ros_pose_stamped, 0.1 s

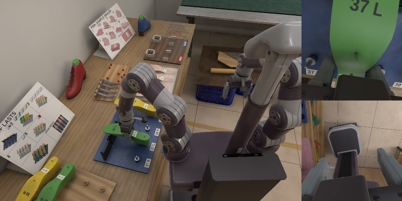R 321 -135 1110, 0 0 -100, 0 -100 0, 94. L 219 414 946, 0 0 -100, 96 -28 0, 54. Base. Camera -433 267 1946, 66 3 -75, -1 -100 -4
right_pose: {position: {x: 0.3214, y: -0.1352, z: 1.1101}, orientation: {x: 1.000, y: 0.000, z: -0.001, w: 0.001}}
right_gripper: {position: 0.0940}
left_pose: {position: {x: 0.2186, y: 0.4143, z: 0.9462}, orientation: {x: 0.799, y: 0.601, z: -0.001, w: 0.002}}
left_gripper: {position: 0.0543}
base: {forward: 0.0000, left: 0.0000, turn_left: 0.000}

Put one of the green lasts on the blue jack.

right_pose: {position: {x: 0.3215, y: -0.1353, z: 1.1104}, orientation: {x: 1.000, y: 0.000, z: 0.000, w: 0.000}}
left_pose: {position: {x: 0.2195, y: 0.4142, z: 0.9454}, orientation: {x: 0.799, y: 0.601, z: -0.002, w: 0.002}}
left_gripper: {position: 0.0843}
base: {forward: 0.0000, left: 0.0001, turn_left: 0.000}
